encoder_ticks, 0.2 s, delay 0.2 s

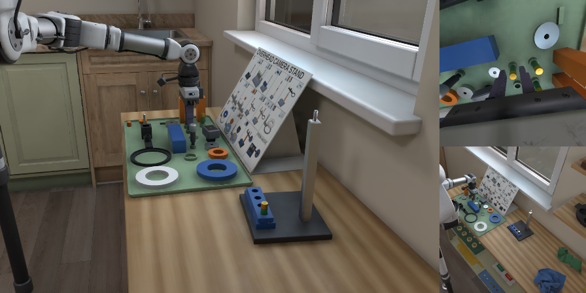R joints -91 85 102 75 92 77 5, 595 486 46, 0 0 -100, -19 98 0, 28. Torso joints 685. Base. Camera 630 -788 492, 5 92 -39, 100 -5 1
1008,3017,3205,2906,3094,2929,2100,28,685,0,0,2048

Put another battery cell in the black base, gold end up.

1007,3019,3204,2907,3093,2931,2100,0,685,0,0,2048
